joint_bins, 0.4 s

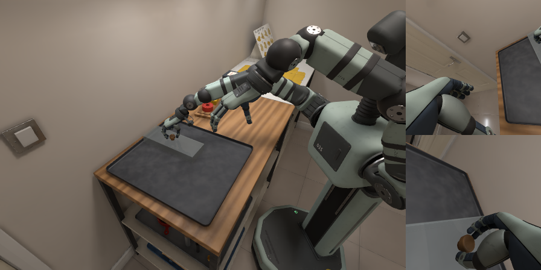R joints 123 12 1 62 5 -23 -8, 699 -306 920, 1 1 -100, 99 -12 0, 34, tips 13 16 104, 20 63 105, 5 62 105, -8 34 56. L joints 156 -2 55 61 73 -42 -30, 520 40 1224, 0 0 -100, -100 0 0, 81, tips 13 10 103, 18 -89 104, 3 -89 105, -11 -90 102. Torso joints 651. Base. Camera 662 479 1547, -11 -77 -63, -99 15 0

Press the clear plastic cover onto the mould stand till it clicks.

127 128 128 128 128 128 128 62 128 132 128 128 122 128 128 122 128 128 128 128 128 128 128 128 128 128 128 255 128 128 128 128 128 128 128 128 128 128 128 128 128 128 128 128
